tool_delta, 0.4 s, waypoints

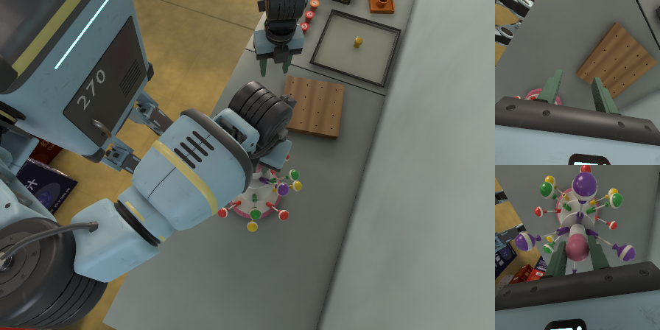R 13 536 182, 0 100 -1, 91 0 -42, 34. L 67 597 473, -1 100 0, 98 1 18, 50. Base. Camera 1609, -1 95 32, 100 1 0

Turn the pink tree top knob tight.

R500500500500500506495 L500500500 B500500500
